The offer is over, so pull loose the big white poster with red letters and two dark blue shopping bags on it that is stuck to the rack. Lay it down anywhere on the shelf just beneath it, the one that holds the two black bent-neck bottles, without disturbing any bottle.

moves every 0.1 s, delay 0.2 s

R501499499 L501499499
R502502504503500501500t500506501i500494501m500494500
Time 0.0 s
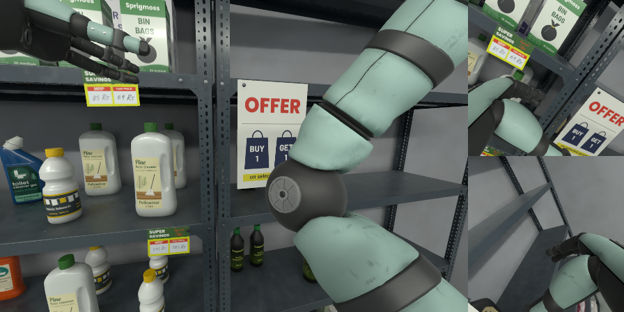C510 R569476331476537590597509523081t513490603i518589604m503590605e522521301 L471483305581519555556501417081t513510603i518411604m503411605e390519256

R503506512507500503500t500511501i500489501m500488500
R505512521511500504500t500511501i500488501m500488500
R506517529514500506500t500512500i500489500m500488500
R507522535518500508500t500511500i500489500m500488500
R508526539521499509500t500512500i500489500m500488500e506557523
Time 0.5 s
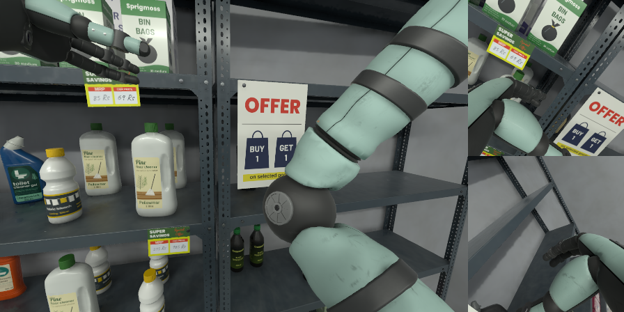C510 R570481340474521594596511524062t513502605i518576606m503577605e522532307 L471483305581519555556501417081t513510603i518411604m503411605e390519257

R509528541523497509500t500513500i500489500m500488500e510565521
R510530540523496509500t500501500i500499500m500498500
R510531538523494509500t501512498i500493499m500496499e515568509
R510531535522491509500t500501500i500496500m500497500e528570506
R510532532521488510500t500504500i500495500m500495500e539571501 L501498497
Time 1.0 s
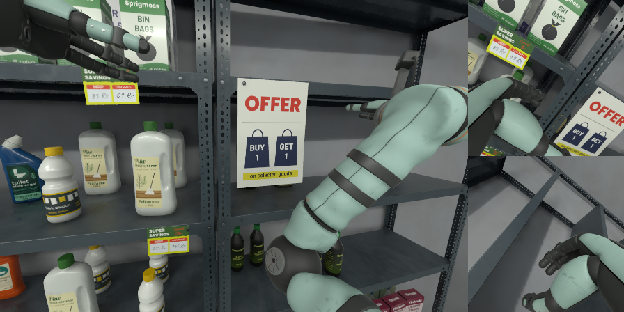C510 R574497365467471590591515539035t513516604i518563605m503564605e527566316 L471483305581519555556501417081t513510603i518411604m503411605e390519256

R510532530520486510500t500506499i500495499m500498499e543567495
R509531527518484510500t502524493i499485496m500493498e543559489
R507531524517482510500t500503500i500497500m500499500e545551484
R506529521515481511500t501511497i500492498m500494499e546543482
R504528518512480511500t499488503i501508502m500502501e541532482
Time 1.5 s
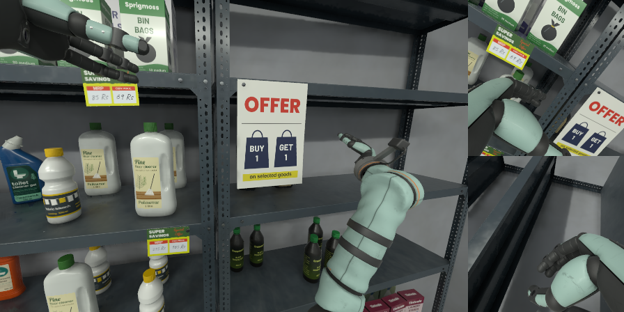C510 R577513379455439565575514565011t514531601i517551603m504558604e549600313 L471483305581519555556501417081t513510603i518411604m503411605e389519256

R502526515510478511500m500502501e535523484
R500523512509478511500
R498522510508478510500
R496520508506477510500e532507488
R494520506505476510500e515503494
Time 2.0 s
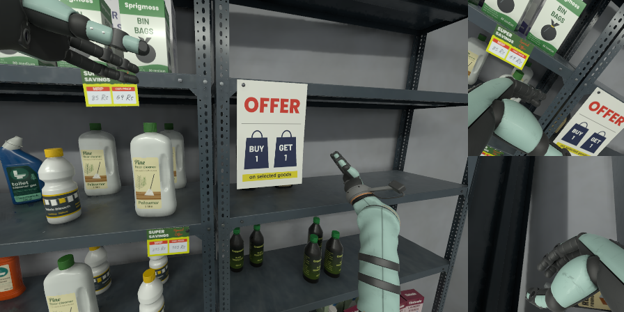C510 R577527386450419532540511591027t513520604i518559605m503559605e570613304 L471483305581519555556501417081t513510603i518411604m503411605e389519256

R491517504505476510500
R484514502506476510500
R477512500506477509500
R470509497505478508500
R465506494505480507500
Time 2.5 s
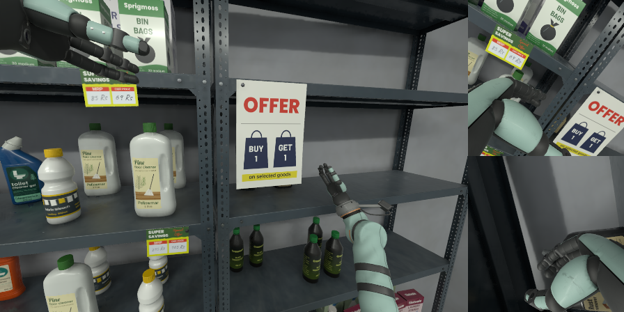C510 R571537388459409503495506600027t513519604i518559605m503560605e567614304 L471483305581519555556501417081t513510603i518411604m503411605e389519256

R463502491503487505500
R463498490501495502500
R464497489501499500500
R465496489e488507494
R465496490e494507494
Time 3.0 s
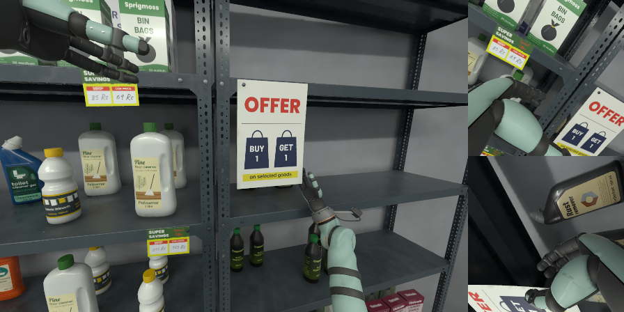C510 R550538383467406491475500597027t513519604i518559605m503560605e556617302 L471483305581519555556501417081t513510603i518411604m503411605e390519256

R464497491e494506494
R465497491e493505495
R467497490e492504496
R471497491
R477497493
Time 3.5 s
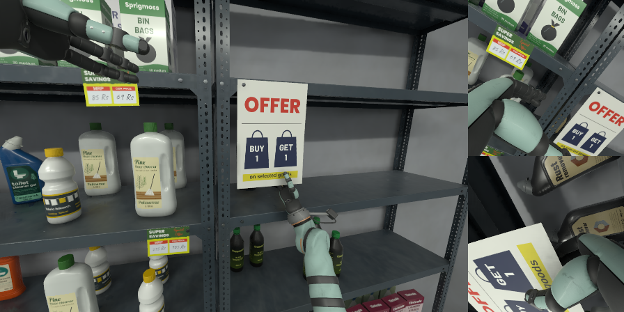C510 R532537379467406491475500597027t513519604i518559605m503560605e552620299 L471483305581519555556501417081t513510603i518411604m503411605e390519256

R486497495
R495498497
hold
hold
hold
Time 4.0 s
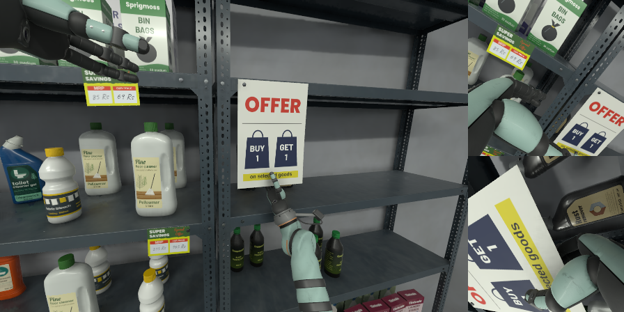C510 R525537377467406491475500597027t513519604i518559605m503560605e549620298 L471483305581519555556501417081t513510603i518411604m503411605e390519256

hold
R501497498
R501497497
hold
hold
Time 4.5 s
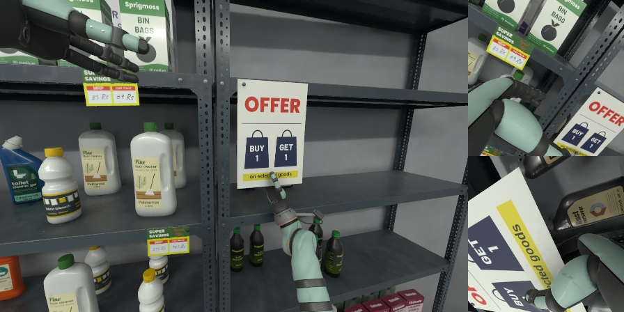C510 R525536377467406491475500597027t513519604i518559605m503560605e549620298 L471483305581519555556501417081t513510603i518411604m503411605e390519256

hold
R501498499t500503500i500498500m500499500
R500498500t501513497i499492498m500496499
Rt500504500i500495500m500495500
Rt500503500i500496500m500495500
Rt499499501i500498501m500496500
Rt500501501i500496500m500495500
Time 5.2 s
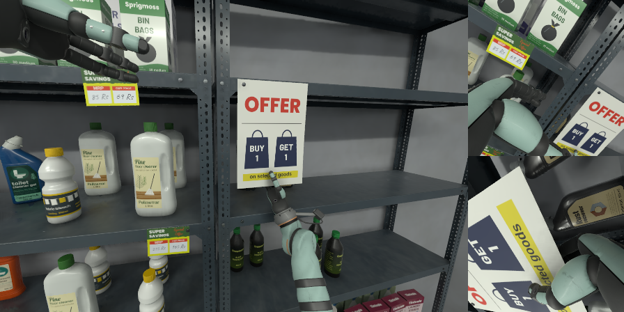C510 R525536377467406491475500597016t513525604i518553605m503555605e549620298 L471483305581519555556501417081t513510603i518411604m503411605e390519256

Rt500502500i500496500m500495500
Rt500504500i500495500m500496500
Rt500504500i500496500m500495500
Rt500504500i500495500m500495500
Rt500504500i500495500m500495500
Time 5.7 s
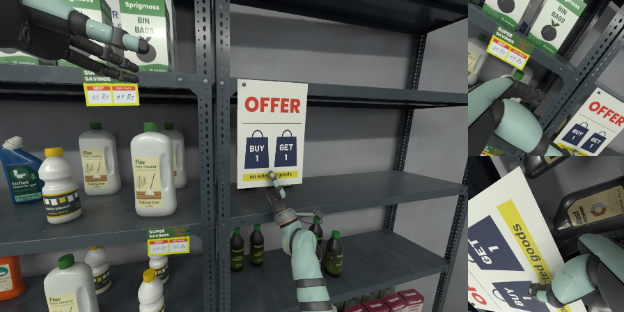C510 R525536377467406491475500597006t513529604i518547605m503548605e549620298 L471483305581519555556501417081t513510603i518411604m503411605e390519256

Rt500504500i500495500m500495500
Rt500504500m500496500
Rt500502499i500497499m500499499
Rt502518492i499488494m500495496
Rt504531482i498479488m501490494
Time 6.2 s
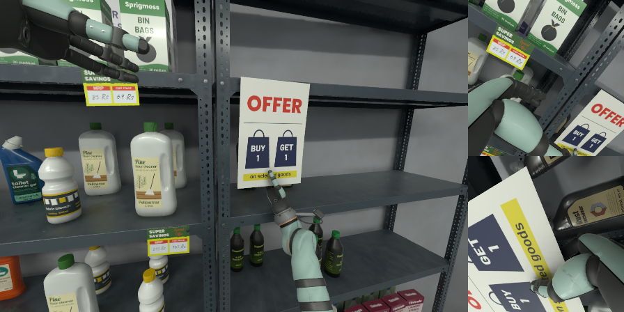C510 R525536377467406491475500597000t513532605i518543606m503543606e549620298 L471483305581519555556501417081t513510603i518411604m503411605e390519256

Rt506538475i497475484m501487492
R501498498t506536476
R502498496i497475484m499486492
R503499493
R508499490
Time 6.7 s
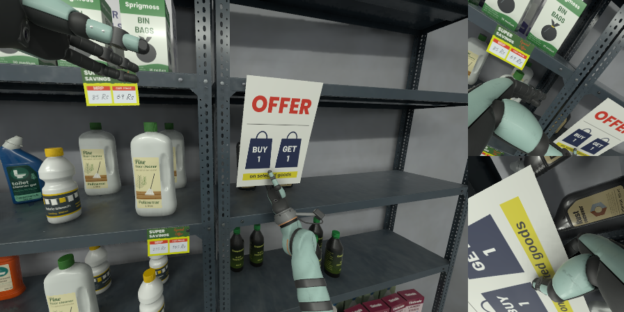C510 R526536376467406491475500597000t513535603i518542605m503543605e549620298 L471483305581519555556501417081t513510603i518411604m503411605e390519256

R513498488
R519498489
R522498491
R520499493
R515499496 L501499499
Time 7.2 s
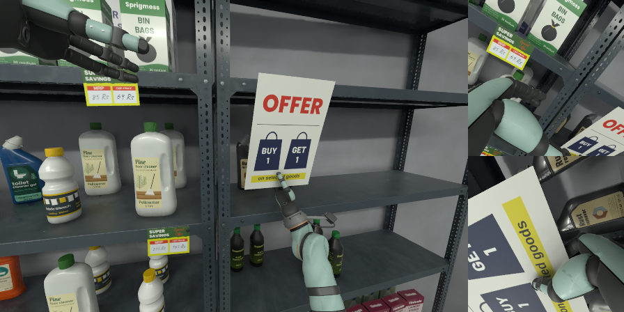C510 R534536372467406491475500597000t513535603i518542605m503543605e557623296 L471483305581519555556501417081t513510603i518411604m503411605e390519256

R508498498
hold
R500498498
hold
hold
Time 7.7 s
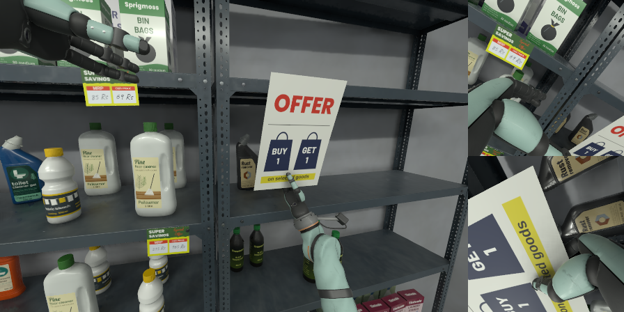C510 R537536371467406491475500597000t513535603i518542605m503543605e560624295 L471483305581519555556501417081t513510603i518411604m503411605e390519256

hold
R510502499499500500500
R521505500498500499500
R531507501497500499500
R539510501497501499500
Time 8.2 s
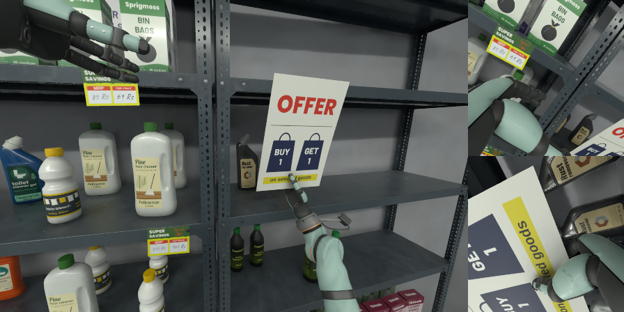C510 R542538372466406493475501597000t513535603i518542605m503543605e564624294 L471483305581519555556501417081t513510603i518411604m503411605e390519256

R546511502496501498500
R550511503494501498500
R551511504493501498500
R551509505492501497500
R551507508490500496500
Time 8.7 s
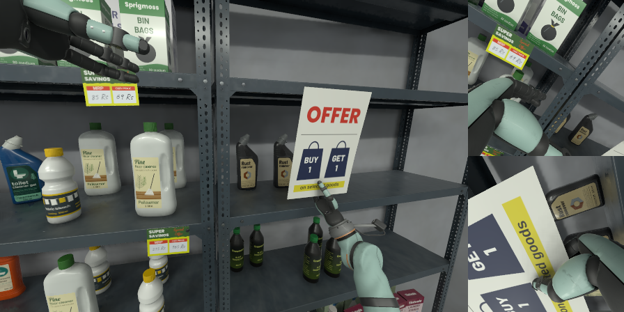C510 R566544374463407502476512596000t513535603i518542605m503543605e581624290 L471483305581519555556501417081t513510603i518411604m503411605e389519256

R551505510488499496500
R551502511486499496500
R550499513485499496500
R546496514483499496500
R543494514482500495500
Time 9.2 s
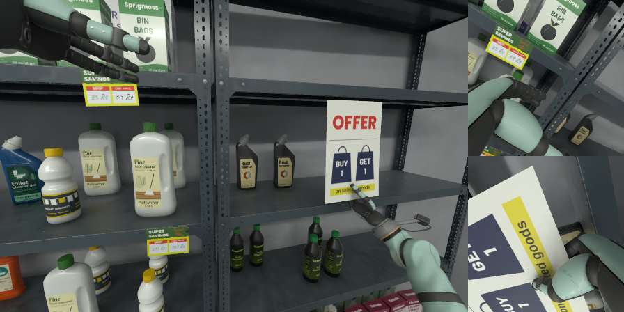C510 R595548382455414523477536590000t513535603i518542605m503543605e604611286 L471483305581519555556501417081t513510603i518411604m503411605e389519256

R538494513482500495500
R533493512482500496500
R527493511482500496500
R522494509481501496500
R517495508481501495500t506534477m502486491
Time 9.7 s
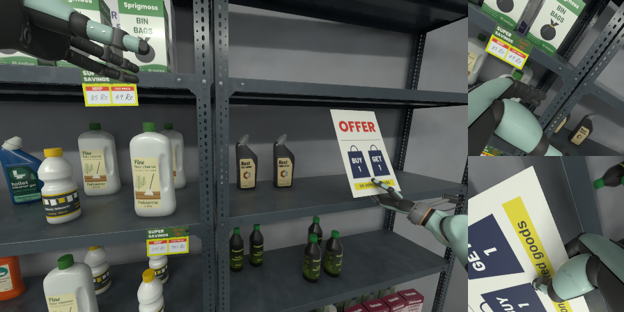C510 R616546392447432551481568570000t513535603i518542605m503543605e617587287 L471483305581519555556501417081t513510603i518411604m503411605e389519256

R513496506482501495500
R509497504482501494500
R506499503482500494500
R502501503483500494500
R499502502483500494500
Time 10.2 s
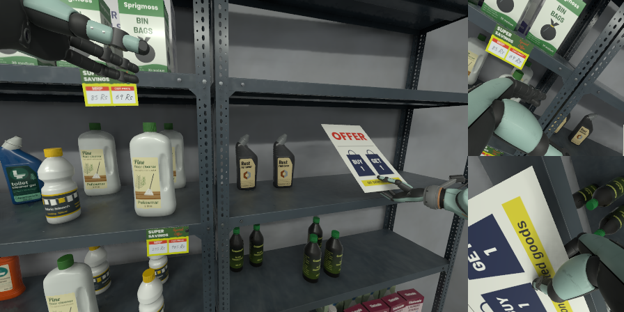C510 R623547396442459570489590543000t513535603i518542605m503543605e618569291 L471483305581519555556501417081t513510603i518411604m503411605e389519256

R497505501482501493500
R495508502482501493500
R492514503483501494500
R490519504484501495500
R492524503489501496500
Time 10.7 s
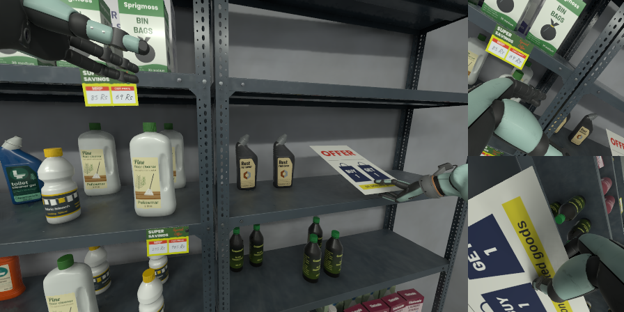C510 R621553398440488579500599515000t513535603i518542605m503543605e612558298 L471483305581519555556501417081t513510603i518411604m503411605e389519256

R495526501495500498500t505527485i498480488m501489493
R498521499498500499500t501510496i499493497m501496498
R500513498t500499500i500501500m499500500
R500506497i500501500m498501500
Rt500499500i500501500m499502500
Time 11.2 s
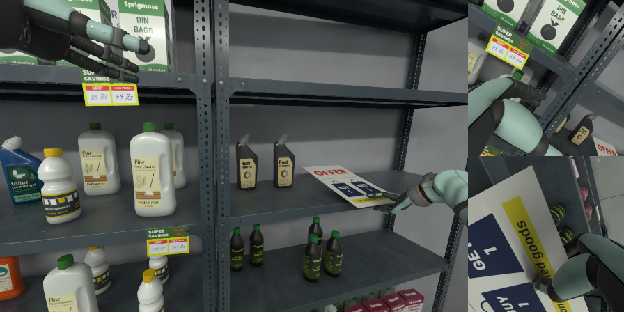C510 R620566399440500580504600503000t513534604i517543605m504543605e611561299 L471483305581519555556501417081t513510603i518411604m503411605e389519256

Rt500499500i500502500m500503500
Rt500495500i500506500m500507500
R498498499t500489500i500512499m500510500
Rt500491500m500509500
Rt500495500i500506500
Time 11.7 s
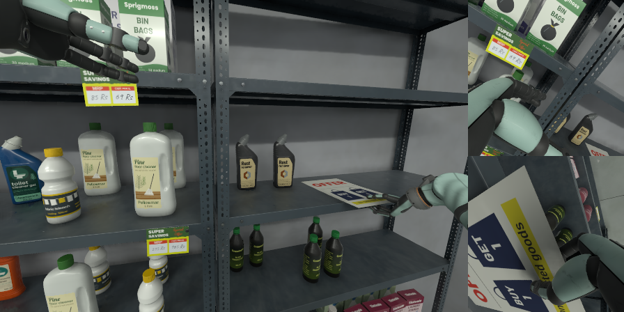C510 R619567399440500580504600503013t513526604i518552605m503552605e612562299 L471483305581519555556501417081t513510603i518411604m503411605e389519256

Rt500499501
hold
hold
hold
hold
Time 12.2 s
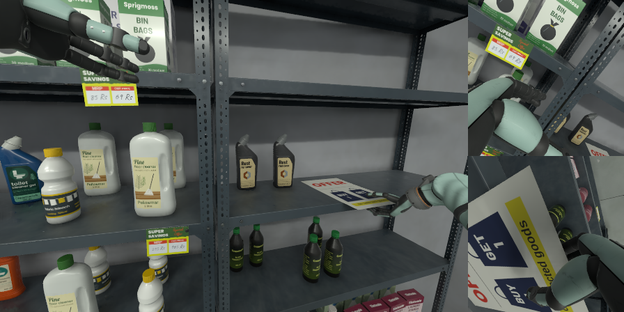C510 R619567399440500580504600503020t513523605i518556605m503556605e612562299 L471483305581519555556501417081t513510603i518411604m503411605e389519256

hold
R501498491
R503498483
R505498475
R505497470
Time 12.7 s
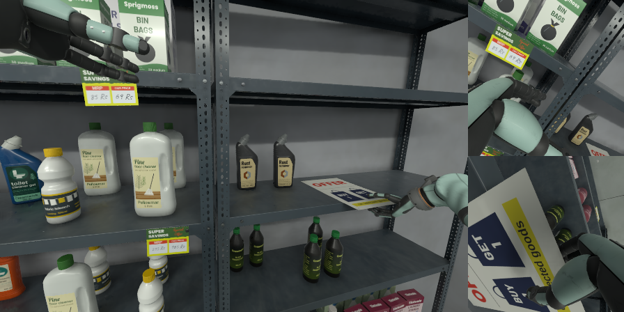C510 R621567395440500580504600503020t513523605i518556605m503556605e616563294 L471483305581519555556501417081t513510603i518411604m503411605e389519256

R503496471
R501494476
R499491486
R497488496
R495490505
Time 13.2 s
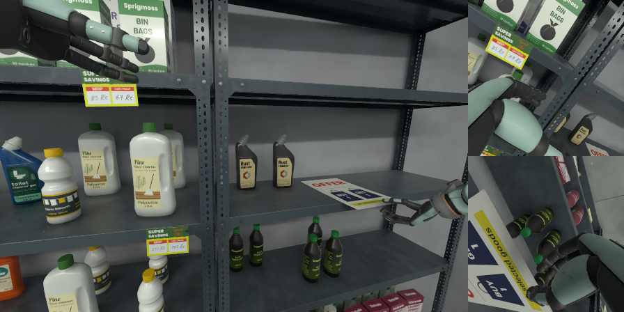C510 R622565385441500580504600504020t513523605i518556605m503556605e624563281 L471483305581519555556501417081t513510603i518411604m503411605e389519257

R495494512
R495497516
R495498517
R494498519
R493497520
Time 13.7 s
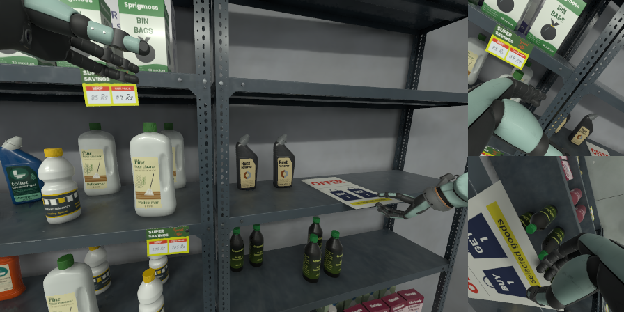C510 R620563392440500580504600503020t513523605i518555605m503556605e619562289 L471483305581519555556501417081t513510603i518411604m503411605e389519256

R494497516
R495498511
R496498505
hold
R500498498
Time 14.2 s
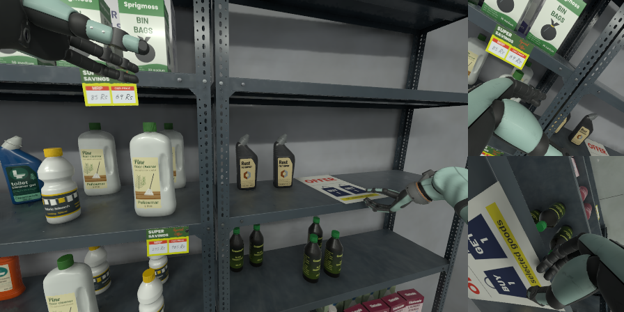C510 R618563399440500580504600503020t513523605i518555605m503556605e612560299 L471483305581519555556501417081t513510603i518411604m503411605e389519256

R500498498
hold
hold
hold
R497498498
R496497498
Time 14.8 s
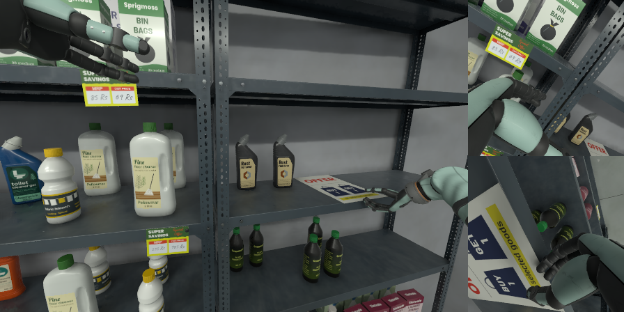C510 R618563399440500580504600503020t513523605i518555605m503556605e611560299 L471483305581519555556501417081t513510603i518411604m503411605e389519256

hold
hold
hold
R499498497
R502497490t500494499i500506500m500506500
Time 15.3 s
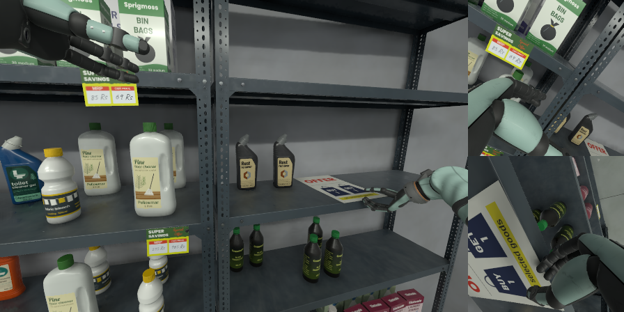C510 R617562399440500580504600503020t513523605i518555605m503556605e612560299 L471483305581519555556501417081t513510603i518411604m503411605e389519256

R506496481t500489499i500511500m500511500
R511492474t500486500i500514500m500514500
R516488470t500489500
R520484469
R523481470
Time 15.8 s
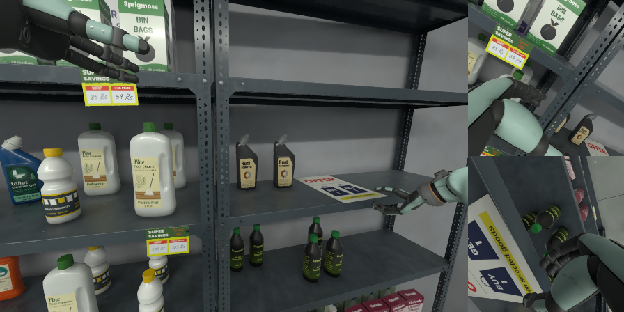C510 R624559388441500580504600503047t513510604i518569605m503569605e620561289 L471483305581519555556501417081t513510603i518411604m503411605e389519256

R523481474
R520483479
R515485485
R511488489
R506493493
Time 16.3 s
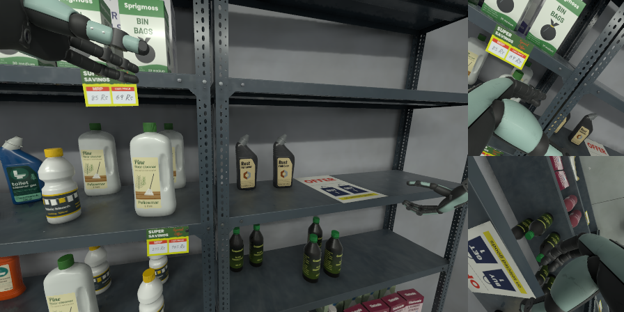C510 R635551377440499580504600504050t513508604i518570605m503570605e622555283 L471483305581519555556501417081t513510603i518411604m503411605e389519256

hold
R499498498
hold
hold
hold
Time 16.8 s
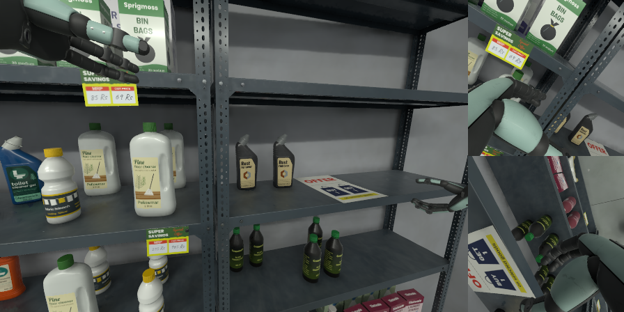C510 R636550376440500580504600503050t513508604i518570605m503570605e622554283 L471483305581519555556501417081t513510603i518411604m503411605e389519256

hold
hold
hold
hold
hold
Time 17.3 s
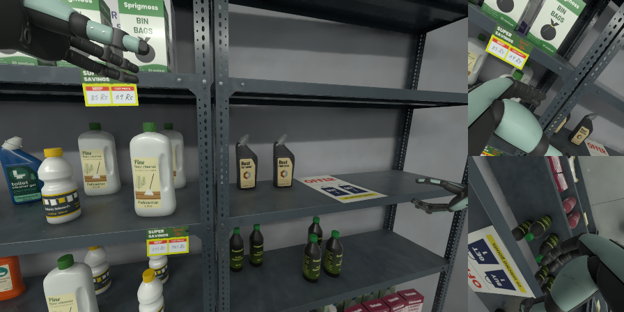C510 R636550376440500580504600503050t513508604i518570605m503570605e622554283 L471483305581519555556501417081t513510603i518411604m503411605e389519256

done
